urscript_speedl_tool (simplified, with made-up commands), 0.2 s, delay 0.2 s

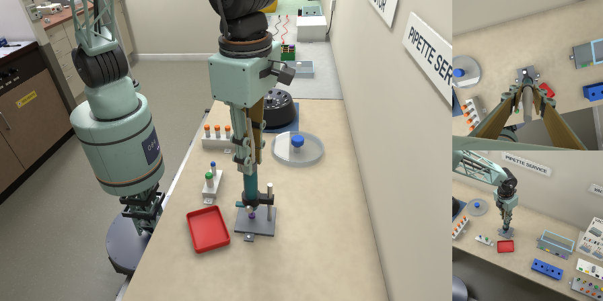R 19 412 503, 0 100 0, -55 0 -84, 30. Base. Camera 622, -5 61 79, 100 8 0

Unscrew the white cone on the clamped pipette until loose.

speedl(in_tool([0.000, 0.000, 0.000, 0.00, 0.00, -1.57]), a=5)
rq_move(225)
set_base([0.000, 0.000, 0.00])
